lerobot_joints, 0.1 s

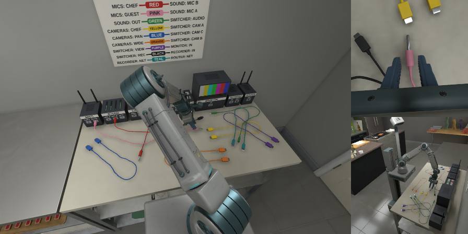R joints -33 53 -44 105 15 39 93, 537 -84 45, -11 -41 -90, -97 25 1, 27. Torso joints 587. Base. Camera 1 134 737, 66 -13 -74, -20 -98 0
{"j1.pos": -32.8, "j2.pos": 53.3, "j3.pos": -43.5, "j4.pos": 105.3, "j5.pos": 14.5, "j6.pos": 39.3, "j7.pos": 93.3, "grip.pos": 25, "t1.pos": 587.1, "forward.pos": 0.0, "left.pos": 0.0, "turn_left.pos": 0.0}

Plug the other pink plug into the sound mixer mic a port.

{"j1.pos": -31.5, "j2.pos": 55.4, "j3.pos": -42.1, "j4.pos": 105.4, "j5.pos": 15.6, "j6.pos": 36.8, "j7.pos": 93.1, "grip.pos": 25, "t1.pos": 587.2, "forward.pos": 0.0, "left.pos": 0.0, "turn_left.pos": 0.0}
